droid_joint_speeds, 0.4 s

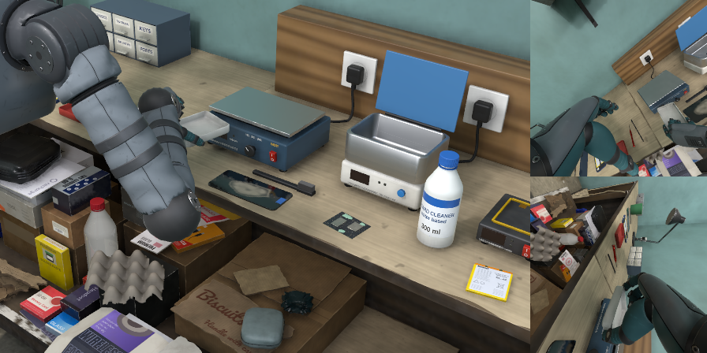R joints 3 37 -36 129 15 -47 -40, 414 -71 87, 74 -11 -67, 19 98 5, 50, tips 15 2 125, 14 90 125, 6 45 63, -10 43 56, -22 42 51. L joints 116 30 -77 119 85 -102 88, 381 37 367, 0 0 -100, -100 0 0, 96, tips 15 12 123, 21 -106 124, 4 -106 125, -13 -107 122, -28 -104 102. Torso joints 755. Camera -532 -940 746, 70 50 -51, 59 -81 3

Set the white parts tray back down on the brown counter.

[-0.09, -0.15, -0.16, -0.37, -0.23, 0.29, -0.09, 0.63, 0.000, 0.000, 0.000, 0.000, 0.000, 0.000, 0.000, 0.000, 0.000, 0.000, 0.000, 0.000, 0.000, 0.000, 0.000, 0.00, 0.00, 0.00, 0.00, 0.00, 0.00, 0.00, 0.00, 0.000, 0.000, 0.000, 0.000, 0.000, 0.000, 0.000, 0.000, 0.000, 0.000, 0.000, 0.000, 0.000, 0.000, 0.000, 0.000]
